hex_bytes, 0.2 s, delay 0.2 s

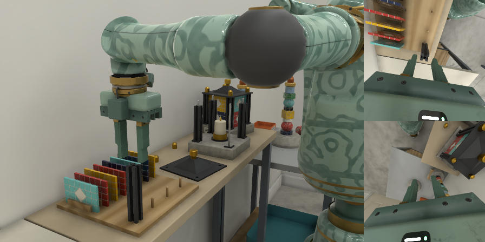R 361 106 1315, -1 100 0, -100 -1 -8, 34. L -95 224 621, 1 100 0, 86 -1 -51, 38. Base. Camera 379, 0 25 97, 100 0 0

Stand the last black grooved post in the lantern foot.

800800800800800800AFD7FD8048787FF8017E4A85800800800
